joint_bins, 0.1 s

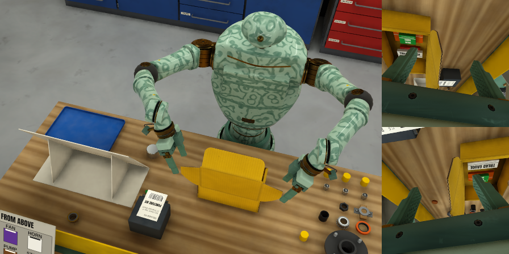R joints 114 36 -85 67 -103 101 -87, 640 -191 225, 18 40 -90, -98 3 -18, 83. L joints 127 28 -113 58 -74 90 -96, 656 176 223, 14 -41 -90, 99 -3 17, 86. Torso joints 251. Base. Camera 1461 48 1359, -65 -16 -75, -25 97 1

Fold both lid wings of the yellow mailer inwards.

124 128 128 131 129 127 134 100 125 126 127 130 128 129 131 106 128 128 128 128
